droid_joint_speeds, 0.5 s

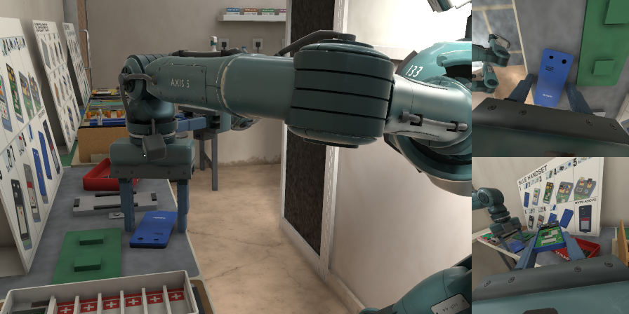R joints 84 20 -93 84 -142 -9 -133, 557 142 103, 32 95 1, 95 -32 0, 49. L joints 122 69 -121 100 101 -88 139, 438 389 13, 0 0 -100, 94 35 0, 66. Torso joints 254. Base. Camera 86 934 286, 37 -89 -26, -92 -39 1

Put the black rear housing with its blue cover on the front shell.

[0.00, 0.00, 0.00, 0.00, 0.00, 0.00, 0.00, 0.66, 0.00, 0.00, 0.00, -0.01, 0.00, 0.00, 0.00, 0.67, 0.000, 0.000, 0.000, 0.000]
